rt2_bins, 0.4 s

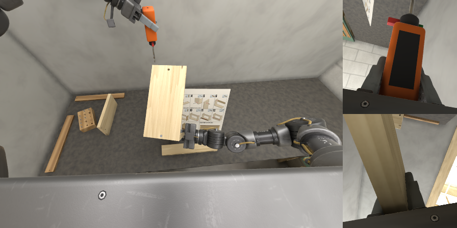R 351 1 217, 19 98 -8, -89 13 -44, 18. L 678 47 530, 12 -75 -65, 99 16 -1, 42. Base. Camera 120 -3 764, 52 -2 -85, -3 -100 0

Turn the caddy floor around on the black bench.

0 120 116 160 94 42 134 254 145 130 45 128 128 133 181 128 128 128
